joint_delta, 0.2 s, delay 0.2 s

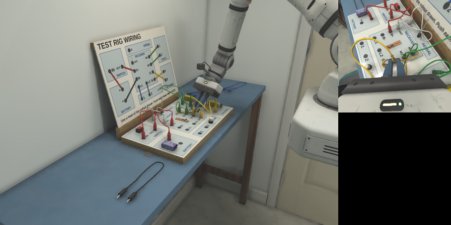R joints 20 52 114 -106 -41 21, 547 -27 877, 22 59 -78, 94 -34 0, 10. Torso joints 613. Base. Camera 91 908 1346, 48 -77 -43, -85 -53 0

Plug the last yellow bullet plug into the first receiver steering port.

R500505498504501495490 B500500500
